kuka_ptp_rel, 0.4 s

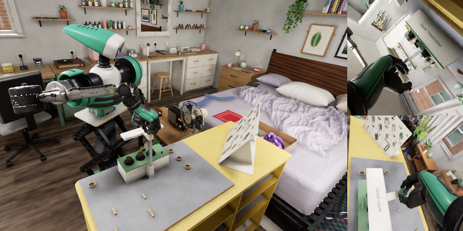R joints 134 67 -116 119 92 -59 29, 476 -190 1090, -2 3 -100, 91 41 -1, 17, tips 15 30 124, 25 63 125, 7 62 125, -10 41 57, -22 42 52. L joints -6 29 -50 141 -35 -28 -49, 362 -37 996, 100 -4 0, 4 100 0, 30, tips 15 -24 124, 23 -70 125, 6 -70 126, -10 -40 66, -21 -39 60. Torso joints 269. Base. Camera 901 -813 1583, -39 78 -48, 88 47 6

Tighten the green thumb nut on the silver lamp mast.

R: PTP_REL {A1 4.70, A2 -13.70, A3 -3.48, A4 1.71, A5 -10.54, A6 -19.89, A7 53.99}
R: GRIP(2.5)
R: SET_ring({ring_x -0.4, ring_y 1.3, ring_z -0.5})
L: PTP_REL {A1 0.12, A2 0.05, A3 -0.06, A4 0.23, A5 0.11, A6 -0.22, A7 -0.11}
L: GRIP(30.3)
SET_torso({t1 -1.1})
